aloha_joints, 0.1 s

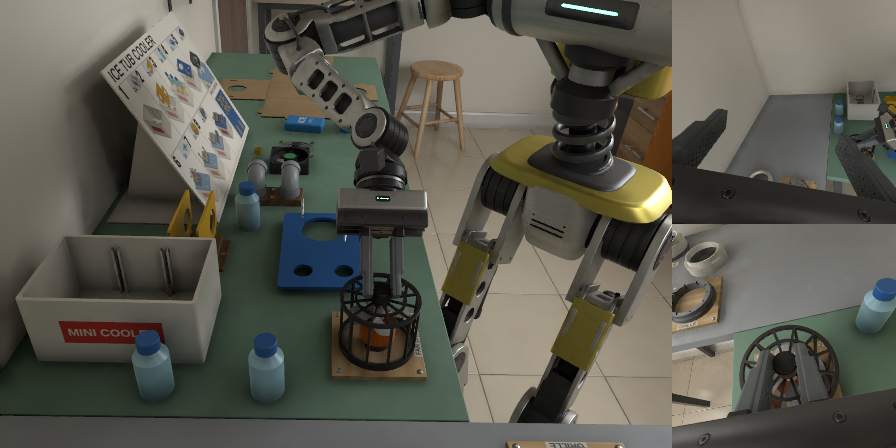R joints 63 44 -91 116 -155 40 51, 461 -29 99, 56 55 -61, 70 -71 0, 22. L joints 11 71 55 142 -81 79 0, 321 273 480, 86 -41 -29, -50 -75 -43, 110. Torso joints 429. Base. Camera 882 278 518, -62 -57 -54, -69 72 4
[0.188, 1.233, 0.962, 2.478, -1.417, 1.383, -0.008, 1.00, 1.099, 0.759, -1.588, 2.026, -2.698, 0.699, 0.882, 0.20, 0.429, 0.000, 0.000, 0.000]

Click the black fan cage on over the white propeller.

[0.190, 1.242, 0.959, 2.473, -1.416, 1.379, -0.006, 1.00, 1.126, 0.750, -1.596, 2.025, -2.635, 0.733, 0.863, 0.00, 0.428, 0.000, 0.000, 0.000]
